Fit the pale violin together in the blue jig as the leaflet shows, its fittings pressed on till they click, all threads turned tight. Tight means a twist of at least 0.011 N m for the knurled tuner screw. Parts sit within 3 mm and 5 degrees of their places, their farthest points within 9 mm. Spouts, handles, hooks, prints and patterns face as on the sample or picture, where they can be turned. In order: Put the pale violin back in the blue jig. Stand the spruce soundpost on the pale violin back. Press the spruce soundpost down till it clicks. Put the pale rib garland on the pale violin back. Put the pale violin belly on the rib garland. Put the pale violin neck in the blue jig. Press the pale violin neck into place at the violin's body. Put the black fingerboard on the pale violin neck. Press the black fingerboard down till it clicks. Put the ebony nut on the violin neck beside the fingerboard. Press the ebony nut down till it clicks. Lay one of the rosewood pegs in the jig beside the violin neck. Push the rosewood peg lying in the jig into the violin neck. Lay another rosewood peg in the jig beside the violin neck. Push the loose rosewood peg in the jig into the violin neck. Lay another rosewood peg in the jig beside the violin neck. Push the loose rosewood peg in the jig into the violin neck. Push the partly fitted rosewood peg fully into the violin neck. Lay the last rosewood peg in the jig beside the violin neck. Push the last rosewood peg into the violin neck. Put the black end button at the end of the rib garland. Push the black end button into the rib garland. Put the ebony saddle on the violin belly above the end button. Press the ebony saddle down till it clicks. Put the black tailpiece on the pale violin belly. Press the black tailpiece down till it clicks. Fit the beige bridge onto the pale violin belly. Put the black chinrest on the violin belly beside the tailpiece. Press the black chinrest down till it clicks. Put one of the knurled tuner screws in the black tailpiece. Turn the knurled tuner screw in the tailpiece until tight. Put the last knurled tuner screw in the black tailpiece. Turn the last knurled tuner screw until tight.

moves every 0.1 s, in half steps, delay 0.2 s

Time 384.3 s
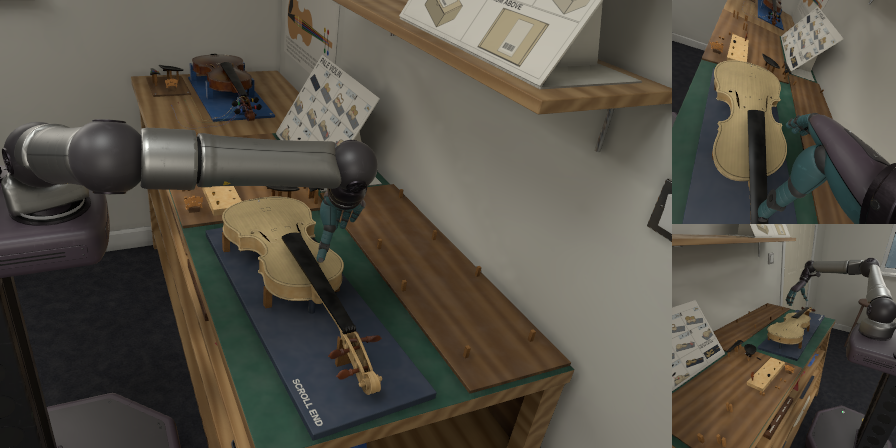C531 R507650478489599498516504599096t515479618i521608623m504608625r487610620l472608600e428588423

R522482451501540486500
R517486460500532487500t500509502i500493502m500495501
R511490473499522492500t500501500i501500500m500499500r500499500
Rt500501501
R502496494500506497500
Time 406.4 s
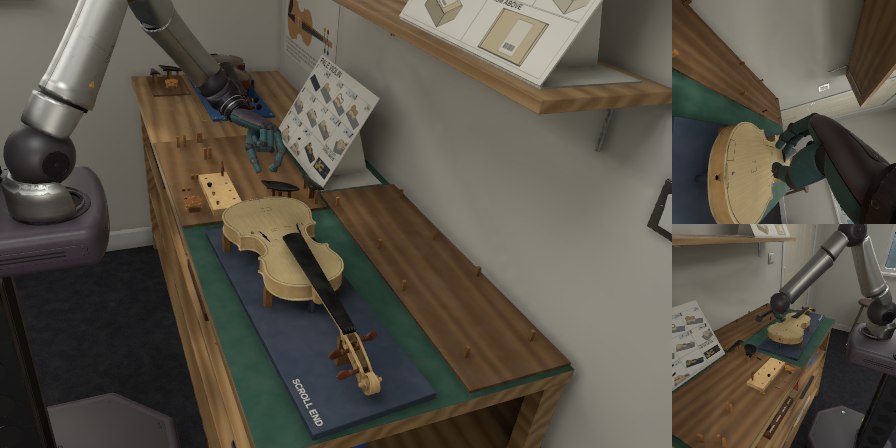C531 R467649553515581443596474487020t516529624i524564625m507565625r490540566l478539559e406550526

R425498625482470509500e488536560
R424500623482470509500e483538563
R424500623481470508500e480542563
R425502622481470508500e479548565
R425510622482470509500
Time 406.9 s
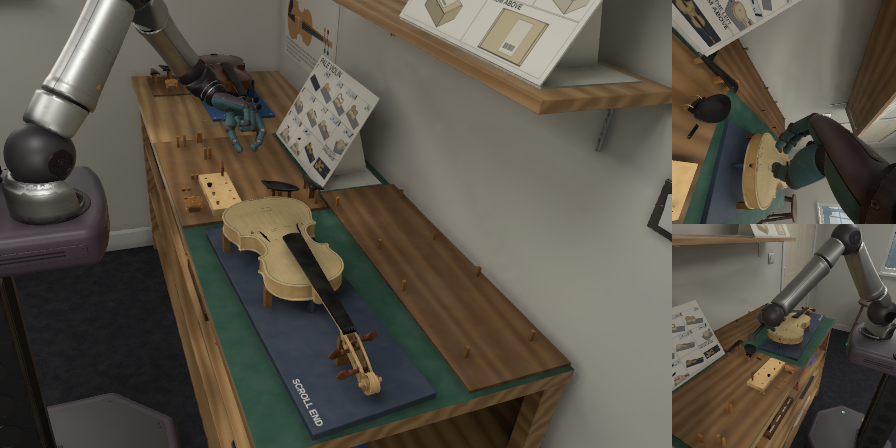C531 R453648578522574437597480511020t516529624i524564625m507565625r490540566l478539559e404557538

R426520620482470509500
R428540614484472507500
R433560608484472507500
R439582595487476507500
R448596581488478506500
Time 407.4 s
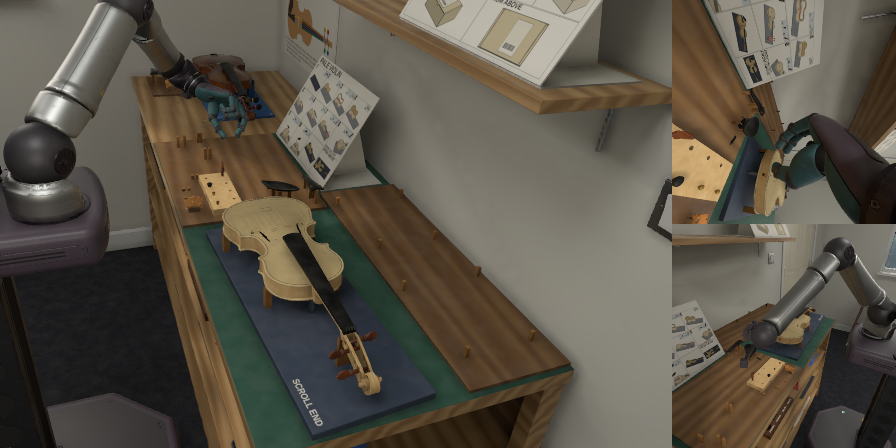C531 R439654603531568433594488532020t516529624i524564625m507565625r490540566l478539559e398569553

R459600564491482505500e484598561
R467594551495486503500
R477578535496490502500
R484556523
R490532512499496502500
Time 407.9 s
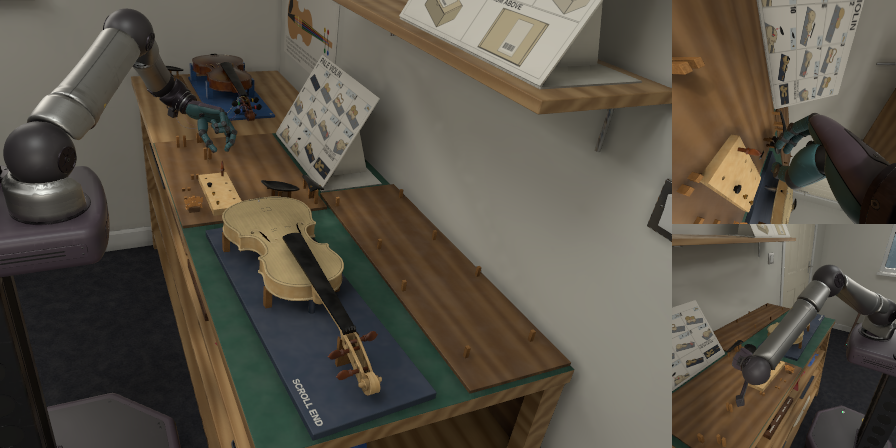C531 R431672616537564433590494543020t516529624i524564625m507565625r490540566l478539559e395587564

hold
R498504499
hold
hold
hold
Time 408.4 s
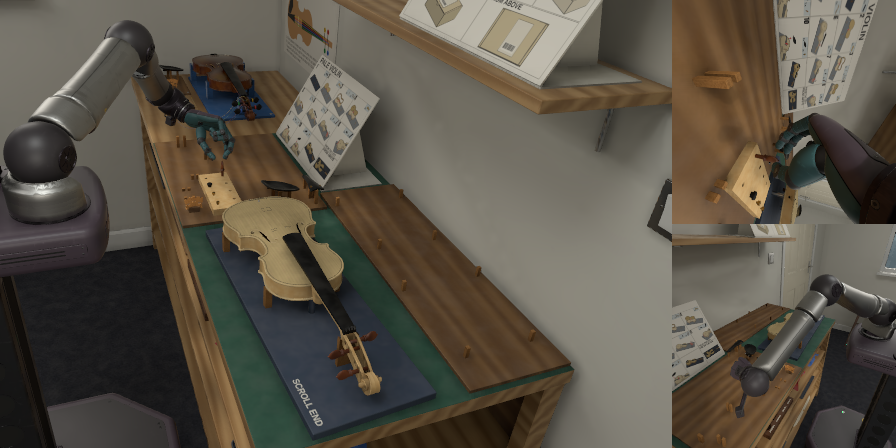C531 R430676618538564433589495545020t516529624i524564625m507565625r490540566l478539559e394591566

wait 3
R501498496
hold
R499498494
hold
hold
R500498497
hold
hold
R502502494t500504499i499497499m499497499
R504508488t499501500i500499500m500499500
R507514482t500505499i499498499m500497499
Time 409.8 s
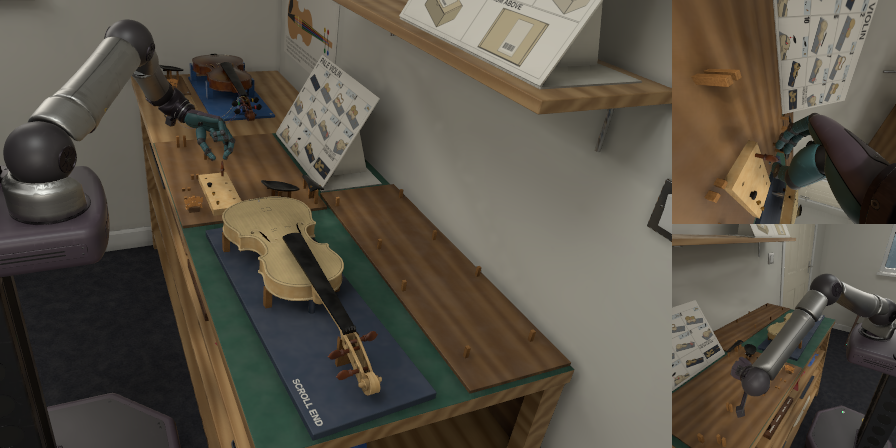C531 R430676618538564433589495545020t516529624i524564625m507564625r490540566l478539559e394591566

R509518479t501510497i499495499m500495498r500500497l501500497
R509516479t500499501i500501501m500501501r500500501l501500500
R507514482m500503501r500500501
R504508488i501503501
Rm500501500
